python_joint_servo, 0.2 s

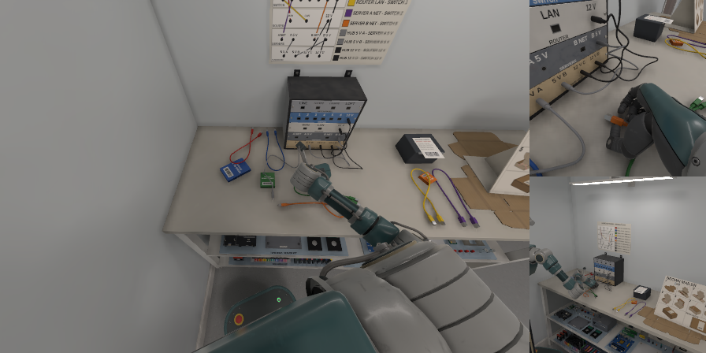R joints 0 41 -17 108 -9 -90 132, 477 -389 6, 52 -9 -85, -15 -99 1, 12, tips 18 28 106, 18 66 108, 6 44 73, -10 41 64, -21 39 57. Torso joints 722. Base. Camera 119 -32 633, 53 -21 -82, -37 -93 0
arm.servo_j([0.003, 0.723, -0.300, 1.883, -0.151, -1.579, 2.312])
arm.gripper.move(0.012)
arm.move_thumb(0.018, 0.028, 0.106)
arm.move_index(0.018, 0.066, 0.108)
arm.move_middle(0.006, 0.044, 0.073)
arm.move_ring(-0.010, 0.041, 0.064)
arm.move_little(-0.021, 0.039, 0.057)
torso.move(0.722)
base.move(0.000, 0.000, 0.000)

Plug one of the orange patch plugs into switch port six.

arm.servo_j([-0.023, 0.764, -0.275, 1.974, -0.118, -1.640, 2.308])
arm.gripper.move(0.011)
arm.move_index(0.018, 0.065, 0.108)
arm.move_middle(0.006, 0.044, 0.074)
arm.move_ring(-0.010, 0.040, 0.065)
arm.move_little(-0.021, 0.039, 0.058)
